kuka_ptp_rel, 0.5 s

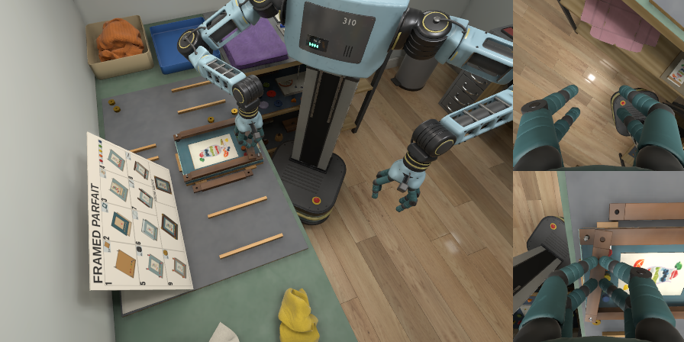R joints 43 49 -61 126 -120 99 -68, 359 -158 867, 1 0 -100, 71 -71 1, 0, tips 19 -8 131, 19 9 131, -19 8 131, -19 -9 131. L joints 69 87 -84 129 -109 68 -53, 403 313 904, 24 -4 -97, -17 -99 0, 55, tips 19 35 131, 19 -35 131, -19 -35 131, -19 35 131. Torso joints 704. Base. Camera 908 134 1636, -49 -24 -84, -43 90 -1

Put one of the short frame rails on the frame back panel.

R: PTP_REL {A1 -0.53, A2 -0.51, A3 0.65, A4 -0.56, A5 -0.05, A6 0.54, A7 5.34}
R: GRIP(41.8)
R: SET_thumb({thumb_x 0.0, thumb_y -19.8, thumb_z -0.3})
R: SET_index({index_x 0.0, index_y 18.4, index_z -0.2})
R: SET_middle({middle_x 0.0, middle_y 19.8, middle_z -0.4})
R: SET_ring({ring_x 0.0, ring_y -18.7, ring_z -0.2})
L: GRIP(55.3)
